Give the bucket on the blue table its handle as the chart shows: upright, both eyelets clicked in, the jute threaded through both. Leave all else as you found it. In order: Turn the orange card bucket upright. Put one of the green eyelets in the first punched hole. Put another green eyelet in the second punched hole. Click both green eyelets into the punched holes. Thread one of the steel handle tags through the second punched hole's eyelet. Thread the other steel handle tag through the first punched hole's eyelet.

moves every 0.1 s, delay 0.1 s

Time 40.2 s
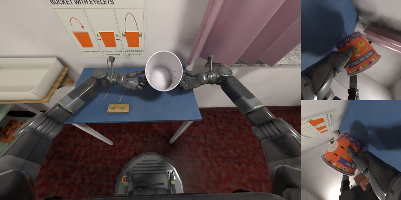C557 R537585335425446463436574522000t564596580i522560591m505561595r488558591l471552578e611592271 L496585334577446466437426475000t564404580i523440591m505438595r488443590l471448578e403595276 E498547

R499502504479500500500t500500499 L500503504479501500500e505506499
R499506505479500500500e493508500 L500505505479501499500i500499500e507507499
R499508505480500500500e491511500 L500508505480500499500e509511497
R499510505482500500500e490510501 L500510505482500499500e508509497
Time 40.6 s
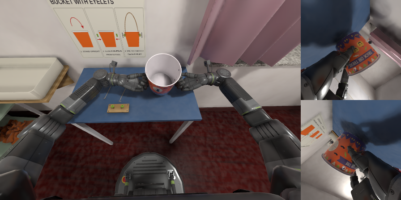C557 R537586338424438479436577500000t564596579i522560591m505561595r488558591l471552578e610594271 L496586337576438483436423497000t565404580i522440590m505438595r488443590l471448578e404597275 E498547

R499510504485500500500 L500511504486500500500
R499510502490500500500i501500500 L500510502491500499500
R499511501 L500511500495500500500
R499511499 L500511499
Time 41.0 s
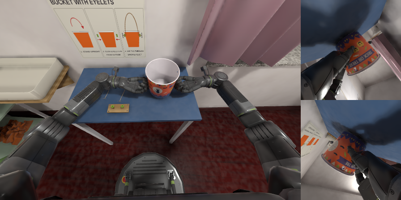C557 R537591340424435491437576486000t564596579i523560591m505561595r488558591l471552578e607597270 L496591339576435494436424511000t565404580i522439590m505438595r488443590l471448578e406599274 E498547

R499510499 L500509499
R499507499 L500507499500500499500
R499504499 L500504500
R499501499499500500500
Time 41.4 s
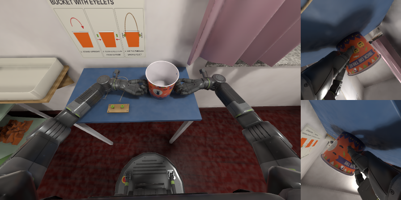C557 R537595340424435491437576486000t564595579i523560591m505561595r488558591l471552578e606598271 L496595340576435495436424512000t565404580i522439590m505438595r488443590l471448578e407601274 E498547

hold
L500499499i501500501
Ri499500500
hold
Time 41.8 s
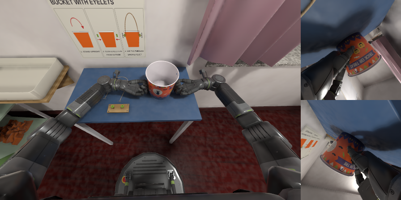C557 R536595340424436491437576485000t564595579i523560591m505561595r488558591l471552578e606599270 L496595340576435495436424512000t565404580i522440591m505438595r488443590l471448578e408601274 E498547

hold
Rt499501501i500501499
R500499499 L499498499
R502499499t500500501 L497498499
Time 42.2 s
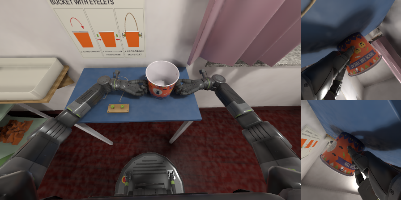C557 R536595340424436492437576485000t564596580i522560590m505561595r488558591l471552578e606599270 L496595340576435495436424512000t565404580i523440591m505438595r488443590l471448578e408601274 E498547

R506498499501499501500 L493498498501500500500e501505497
R511496499502500501500i500500501 L488497498502500500500e500505495
R516492498505500500500 L484493497504500500500i499500499
R520487497508500500500i500499501 L479487496508500500500
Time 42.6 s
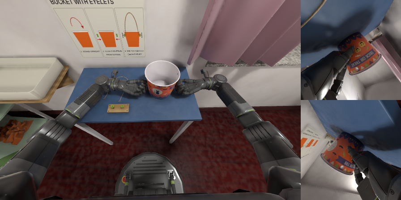C557 R540595340425435490436576487000t564596580i522561590m505561595r488558591l471552578e606598270 L493595339576436494436424511000t565404580i523439591m505438595r488443590l471448578e407602272 E498547

R521484496511500499500 L477484495511500500500
R520482495514500499500 L478483497513499501500
R516485494516501496500 L482486499514497503500
R511488494518502494500 L487490501514495505500
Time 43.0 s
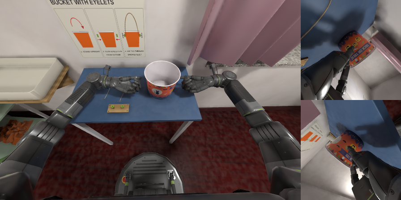C557 R548589339424438480437578499000t564596580i522560591m505561595r488558591l471552578e610595269 L485589338577438485437422499000t565404580i522439590m505438595r488443590l471448578e403600270 E498547

R506492495519503492500 L490495503514493506500
R504494495519503492500 L493497504513492507500
R503495495519503491500 L493499504513492507500
R502495494519503491500 L494498504513492507500
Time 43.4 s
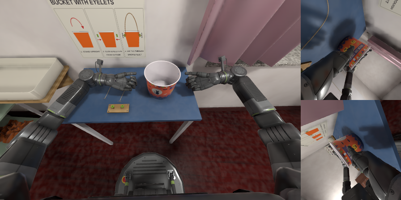C557 R550587337417453469446581521000t564596580i522560591m505561595r488558591l471552578e614592267 L481588339584448482445419478000t565404580i522439590m505438595r488443590l471448578e398598268 E498547

R502495494519504491500e514490490 L493499504513492507500
R502495493519504491500 L494498504513492508500
R503495493518503491500 L494499504513492508500
R503494493519503491500 L494498504513492507500
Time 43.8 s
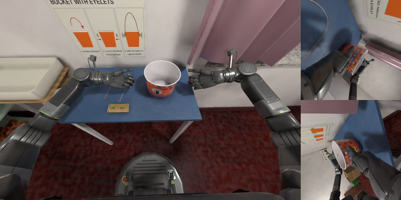C557 R551586334411473464458579545000t564596580i522560591m505561595r488558591l471552578e619589263 L479588341590461483457420458000t565404580i522439590m505438595r488443590l471448578e394596266 E498547

R502495494519503491500 L494499504512492507500
R502495494519504491500 L494499504513492507500
R502495493518504491500 L494499504513492507500
R502495492518503491500 L494499503513492507500
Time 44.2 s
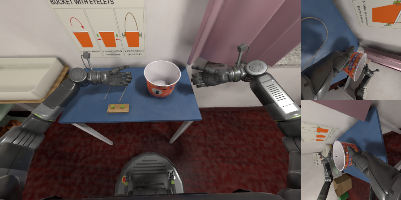C557 R552585332407493464469569566000t564596580i522560591m505561595r488558591l471552578e624586258 L477589343595472487470425441000t565404580i522439590m505438595r488443590l471448578e391595263 E498547

R502494492519503491500 L494498503513492507500e490492494
R502494493519503491500 L494498503513492507500e490492494
R502495493519503491500 L494498504513492507500
R501495492519503491500 L494499504513492507500
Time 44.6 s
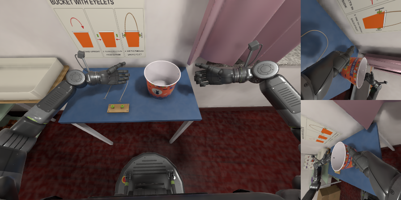C557 R553584330406514468480553583000t564596580i522560591m505561595r488558591l471552578e628582252 L475589345598483494485435426000t565404580i522439590m505438595r488443590l471448578e387592261 E498547

R501495492519504492500 L495499504512492507500
R501495492519504492500 L495499503512492508500
R501495492519503491500 L495499503513492508500
R501495492518503491500 L494499503513492507500
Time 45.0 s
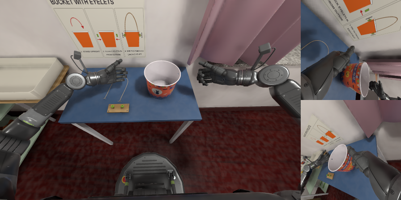C557 R553584327407532479489531594000t564596580i522560591m505561595r488558591l471552578e633577244 L473589348600494503499448415000t565404580i522439590m505438595r488443590l471448578e384590259 E498547

R502496492518503491500 L494500503513492507500
R502497492518503492500e510473481 L495499503512492507500
R501497493515503493500e508473485 L496498502510494505500
R500497494511502495500 L497499502507496503500
